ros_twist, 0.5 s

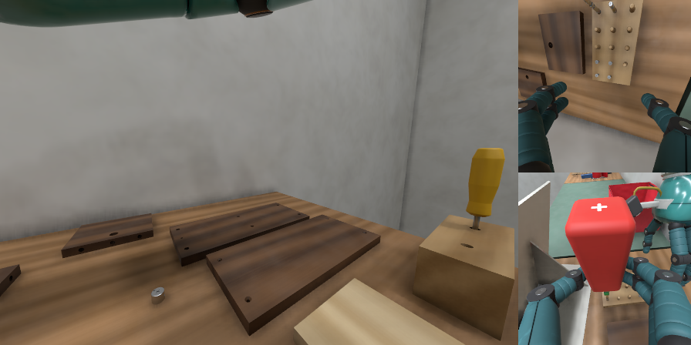R 454 283 201, 5 85 -52, 100 -6 0, 35, tips 0 -26 145, 12 26 146, -12 26 146. L 579 339 128, 1 -33 -94, 0 94 -33, 101, tips 0 59 145, 12 -58 147, -12 -58 147. Base. Camera 173 -52 196, 82 -56 -14, -57 -83 0

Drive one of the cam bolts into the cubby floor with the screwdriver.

right_twist: {linear: {x: 0.022, y: 0.001, z: 0.061}, angular: {x: 0.00, y: 0.00, z: 0.00}}
right_gripper: {position: 0.020}
right_thumb: {thumb_x: 0.000, thumb_y: 0.000, thumb_z: 0.000}
right_index: {index_x: 0.000, index_y: 0.000, index_z: 0.000}
right_middle: {middle_x: 0.000, middle_y: 0.000, middle_z: 0.000}
left_twist: {linear: {x: 0.000, y: 0.000, z: 0.000}, angular: {x: 0.00, y: 0.00, z: 0.00}}
left_gripper: {position: 0.100}
left_thumb: {thumb_x: 0.000, thumb_y: 0.000, thumb_z: 0.000}
left_index: {index_x: 0.000, index_y: 0.000, index_z: 0.000}
left_middle: {middle_x: 0.000, middle_y: 0.000, middle_z: 0.000}
cmd_vel: {linear: {x: 0.000, y: 0.000}, angular: {z: 0.000}}
